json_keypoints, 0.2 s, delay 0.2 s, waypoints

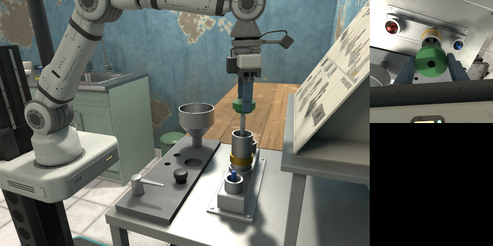R 676 64 242, 0 0 -100, 34 -94 0, 55. Camera 774 -539 417, -37 86 -35, 92 38 -4
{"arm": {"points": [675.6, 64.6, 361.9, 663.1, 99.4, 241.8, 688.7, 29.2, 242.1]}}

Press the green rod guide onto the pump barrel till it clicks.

{"arm": {"points": [675.5, 64.6, 351.9, 664.8, 94.7, 231.8, 687.0, 33.9, 232.1]}}
